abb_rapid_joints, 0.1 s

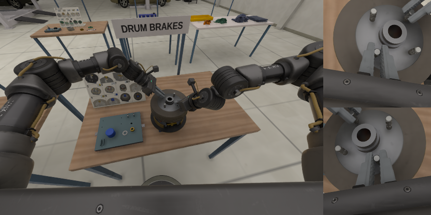R joints 99 33 -106 133 -51 -40 -38, 510 -98 209, 56 41 -72, 59 -81 0, 11. L joints 89 22 -91 86 -49 19 -113, 570 -13 210, -6 -69 -73, -100 8 1, 11. Torso joints 822. Base. Head -1 51. Camera 129 -2 644, 63 -1 -78, -2 -100 0
T_ROB_R: MoveAbsJ [99.1,33.5,-106.2,132.6,-51.1,-39.7,-37.9], vmax, fine, tool0;
T_ROB_R: g_MoveTo 10.7;
T_ROB_L: MoveAbsJ [88.8,21.6,-91.4,86.5,-49.0,19.3,-112.9], vmax, fine, tool0;
T_ROB_L: g_MoveTo 10.8;
Set_torso [821.9];
Set_base [0.0,0.0,0.0];
Set_head [-1.1,51.1];

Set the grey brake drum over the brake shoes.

T_ROB_R: MoveAbsJ [96.5,33.9,-106.4,133.6,-50.0,-43.3,-39.5], vmax, fine, tool0;
T_ROB_R: g_MoveTo 0.0;
T_ROB_L: MoveAbsJ [87.3,22.2,-91.8,87.4,-47.8,18.1,-114.2], vmax, fine, tool0;
T_ROB_L: g_MoveTo 0.0;
Set_torso [823.1];
Set_base [0.3,0.0,0.0];
